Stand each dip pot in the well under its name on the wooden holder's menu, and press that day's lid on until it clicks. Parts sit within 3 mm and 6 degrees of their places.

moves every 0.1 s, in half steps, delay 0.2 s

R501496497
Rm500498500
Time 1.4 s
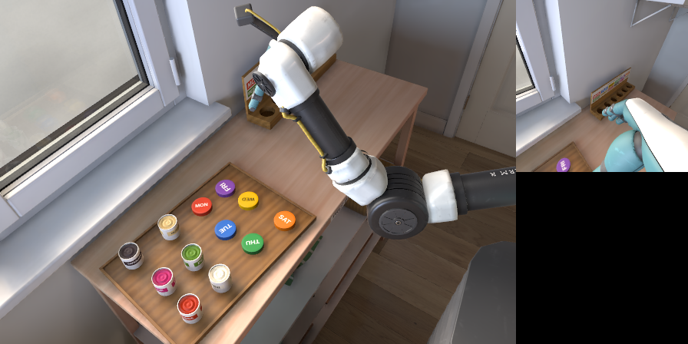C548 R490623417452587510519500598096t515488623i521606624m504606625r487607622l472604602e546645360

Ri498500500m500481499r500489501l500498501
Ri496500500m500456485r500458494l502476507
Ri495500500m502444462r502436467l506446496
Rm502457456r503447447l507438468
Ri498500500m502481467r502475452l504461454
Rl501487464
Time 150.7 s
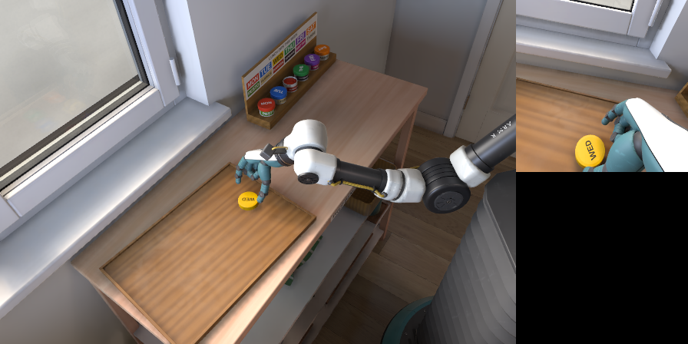C548 R478702418466589471434499575046t515505625i515589625m506544574r490540566l479539559e586685399

hold
R496514493497500499500t500504500i500496500
R492528489t500503500
R493528492t500503500
R498518496t500503500i500496500
Rt500501500i500499500
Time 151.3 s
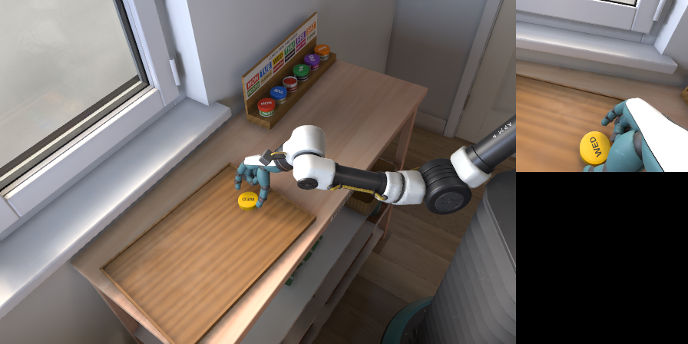C548 R476706417466589470434500575042t515508625i515585625m506544574r490540566l479539559e586685399

R504500498t500503500i500495500
Rt500501500i500501500
Ri500502500
Rt499504500i500495500
Ri500495500
hold
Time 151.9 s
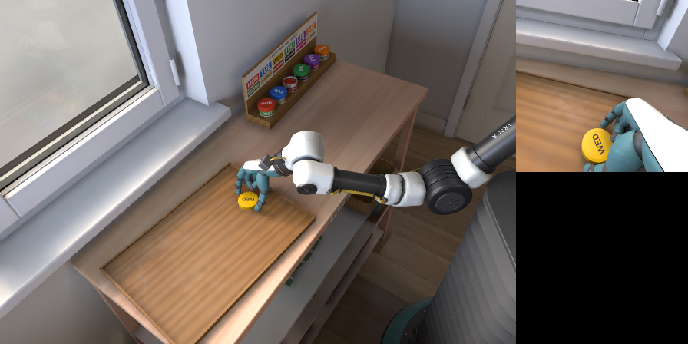C548 R476708417466589470434500575039t516509625i515583625m506544574r490540566l479539559e586685399

Rt499504500i499495500
Ri499495500
Rt499504500i500495500
Rt499504500i500495500
Rt500503500i501497500
Rt500508499i501493499m500500498r500501498l500500499
Rt500513499i501488498m500500497r500500497l501500497
Rt500513498i501487497m500500497
Rt500514498i501486497m500500497r500500497
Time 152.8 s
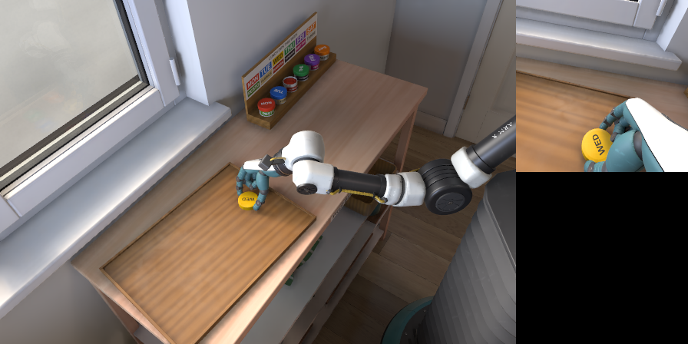C548 R476708417466589470434500575031t516513625i515576625m506544573r490540564l479539558e586685399

Rm500500497r500500497l500500498
R501490497i501487498m500500497l500500498
R502478499m500500497r500500497l500500498
R504454511501502502500t500514498m500500497l500501498
R506438528500506500500
R508434557500512500500m500500497r500501497l500501498
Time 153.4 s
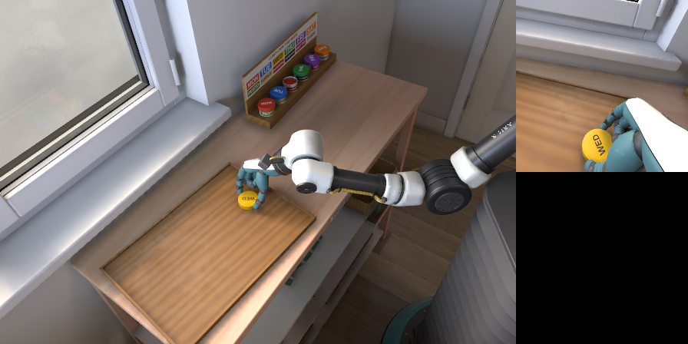C548 R476706417466589470434500575031t516514624i515575625m506544568r490540561l479540555e586685399

R508442582502518499500
R510458597500520500500
R511468603500520500500i502486498m500501498r499501499l500501499
R514482606500522500500
R515490603500522500500
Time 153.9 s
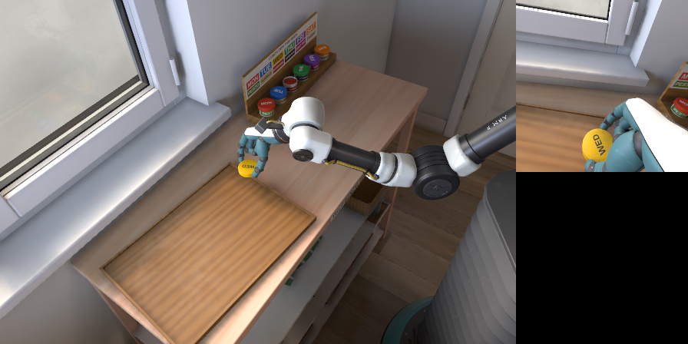C548 R478692434462589474444500583030t515514624i515575625m506544564r490541557l478541552e582682409

R520496600502522499500r500502499
R526496602502522499500
R532496601500522500500
R538496600501524502500
R545496599503524501500
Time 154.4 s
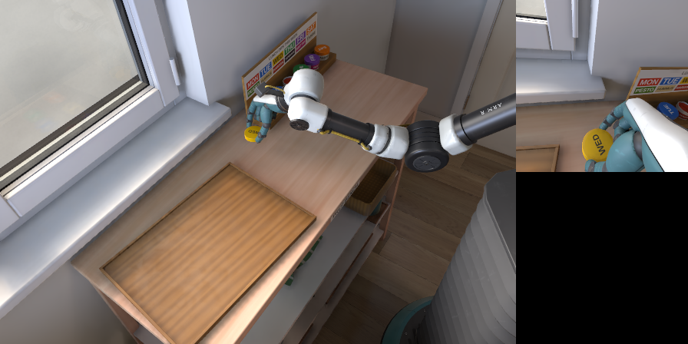C548 R482691463458589482462501592031t515514624i515575626m506545563r490543556l478542551e583679427

R549496594502522499500
R554496591500522500500
R559496588500522500500
R565496586500522500500
R570496583500522500500t502514498
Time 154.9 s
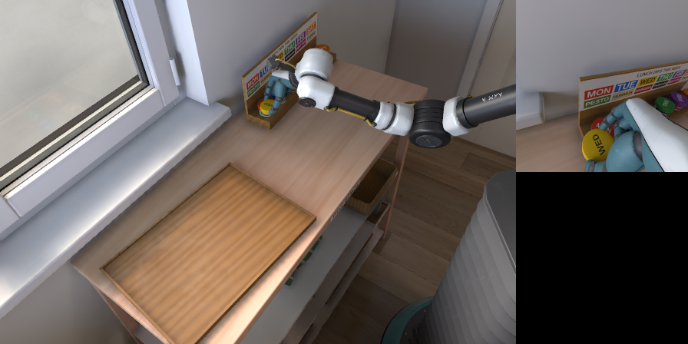C548 R493691490455589492482500598031t515514624i515575626m506545563r490543556l478542551e591678444

R571498580502522499500
R569498576502522499500
R557498563500518500500
R543496545500512500500
R524496523500506500500
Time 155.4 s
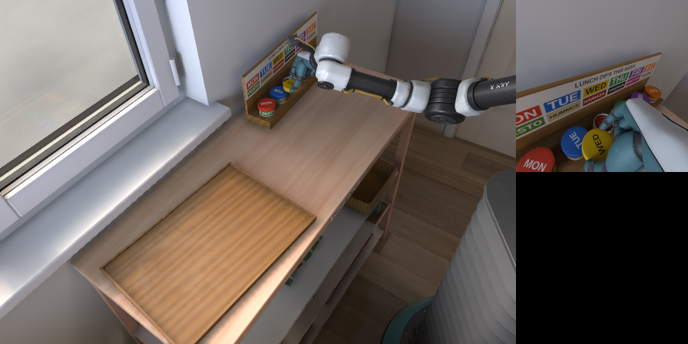C548 R511691514455589501503500600031t516514624i515575626m506545563r490543556l478542551e605674460

R510496506
hold
hold
R483500511
R468504524
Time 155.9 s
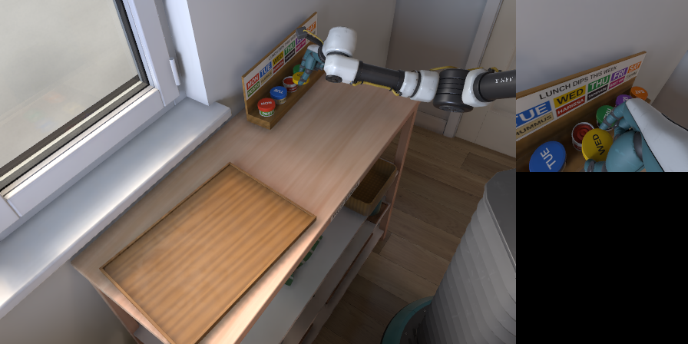C548 R517691520455589503508500600031t516514624i515575626m506545563r490543556l478542551e610672465

R463508525
R470510521502502499500
R483510511
R495510503
R502514499
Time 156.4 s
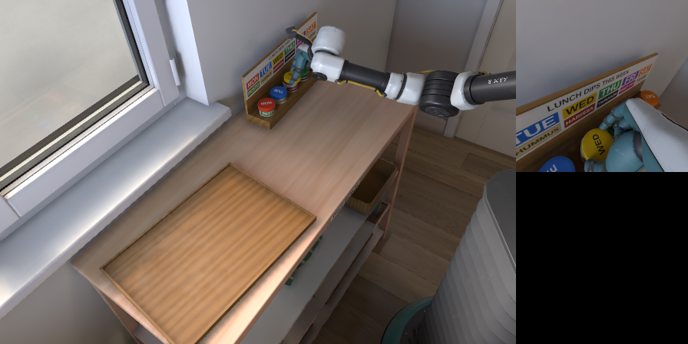C548 R510694526455589503508500600031t516514624i515575626m506545563r490543556l478542551e599670460

R503514496
R503508496
hold
hold
R502496499t500507500i500493499
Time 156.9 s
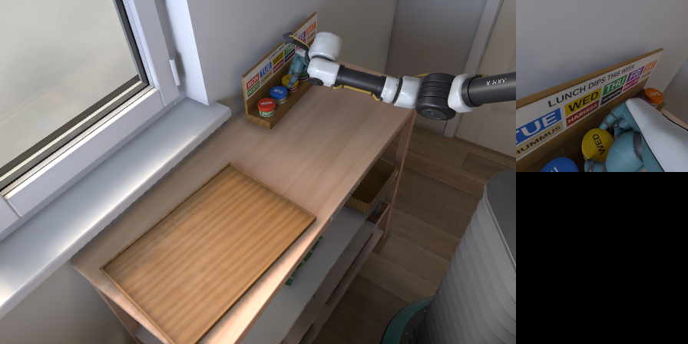C548 R509698526455589504509500600031t517514624i516575626m506545563r490543556l478542551e598671458

Rt499500500i499500500
R502494499t500498500i500502500
R504490498t500496500i500504500
R503480496t500494500i501509500m500499503r500499502l500499501
R502472495t499495500i500508500m500499507r500497503l500500503
R499474478t499499500i500505500m500499508r500498506l500499504
R498484458m500499507r500499504
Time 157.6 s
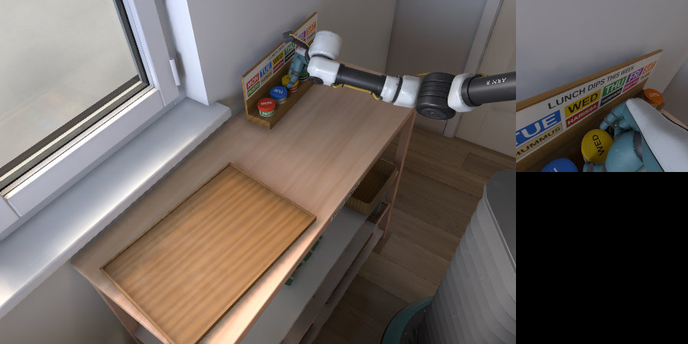C548 R509696526455589504509500600039t516509624i515582626m506544564r490542557l478541552e598670459

R498496451m500500505l501498505
R497500456r500500502l501498503
R499508473r500500502l501499503
R501514490m500500501r500500502
R504520498r500500502l500500502
